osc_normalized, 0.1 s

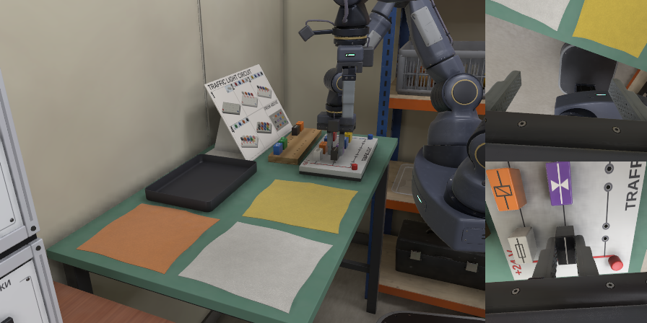R 389 -207 64, 0 0 -100, -98 21 0, 21. L 369 211 323, 0 0 -100, 0 -100 0, 110. Base. Camera 390 1112 550, 21 -91 -37, -98 -20 -4

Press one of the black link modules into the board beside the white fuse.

[0.000, 0.000, 0.000, 0.000, 0.000, 0.000, 1.00, 0.000, 0.000, 0.000, 0.000, 0.000, 0.000, -1.00, 0.000, 0.000, 0.000]
